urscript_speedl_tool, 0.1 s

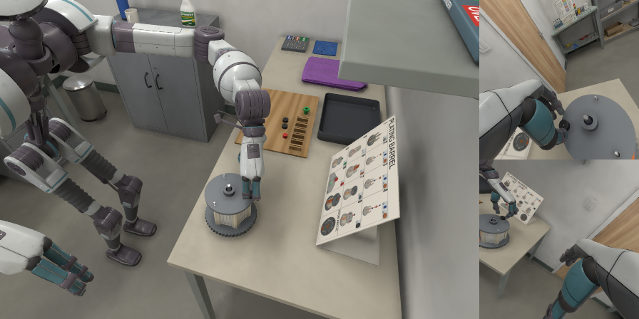R -362 504 194, 0 100 0, 96 0 -27, 119, tips 21 -14 152, 30 130 154, 6 130 155. L 18 669 505, 0 100 1, -10 -1 99, 31, tips 22 -33 153, 34 -84 154, 8 -84 154. Base. Camera 844, -1 73 68, 100 2 0

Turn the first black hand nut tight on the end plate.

speedl(in_tool([0.000, 0.000, 0.000, 0.00, 0.00, 0.00]), a=5) # right
rq_move(0) # right
set_thumb([0.000, 0.000, 0.000]) # right
set_index([0.000, 0.000, 0.000]) # right
set_middle([0.000, 0.000, 0.000]) # right
speedl(in_tool([-0.004, 0.005, -0.006, 0.00, 0.00, -1.29]), a=5) # left
rq_move(186) # left
set_thumb([0.000, 0.000, 0.000]) # left
set_index([0.000, 0.000, 0.000]) # left
set_middle([0.010, -0.003, 0.010]) # left
set_base([0.000, 0.000, 0.00])
